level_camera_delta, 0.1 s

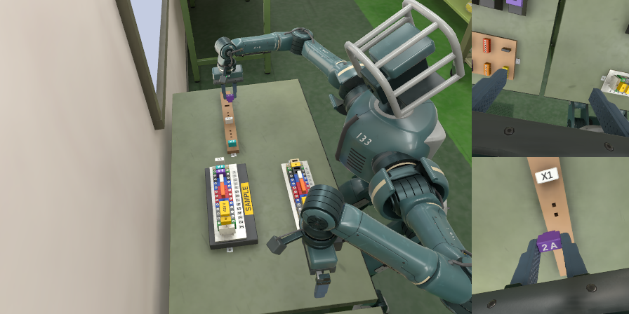R -88 935 1207, -1 100 1, -100 0 -9, 28. L 109 749 382, 0 100 1, -8 -1 100, 110. Base. Camera 1028, -5 73 68, 100 7 0

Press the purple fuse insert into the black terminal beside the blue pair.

R527487456500499499489 L500500500 B500500500
